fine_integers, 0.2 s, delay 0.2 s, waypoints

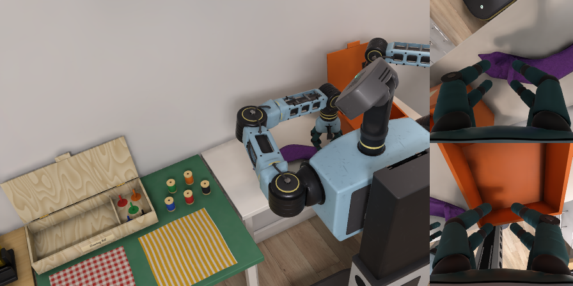R 413 -297 957, -1 1 -100, -32 -95 -1, 28, tips 19 -22 131, 19 22 131, -19 22 131, -19 -22 131. L 376 -99 878, 0 1 -100, 51 86 1, 31, tips 18 24 131, 19 -24 131, -19 -23 131, -19 23 131. Base. Camera -580 602 2042, 69 -21 -69, -40 -91 -12
41264,-29683,95694,-30878,5063,164,2803,1872,-2203,13107,1857,2220,13111,-1857,2222,13076,-1857,-2206,13097,37585,-9932,87799,-8234,-30260,-149,3103,1838,2360,13110,1857,-2363,13078,-1857,-2303,13091,-1857,2316,13080,0,0,0

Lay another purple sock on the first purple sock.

41168,-33622,95405,-31073,4263,150,2832,1873,-2239,13105,1857,2202,13045,-1857,2228,13070,-1857,-2251,13073,36052,-14575,87226,-10850,-29452,-46,3062,1838,2339,13105,1857,-2337,13071,-1857,-2363,13094,-1857,2383,13061,-22,-6,-3
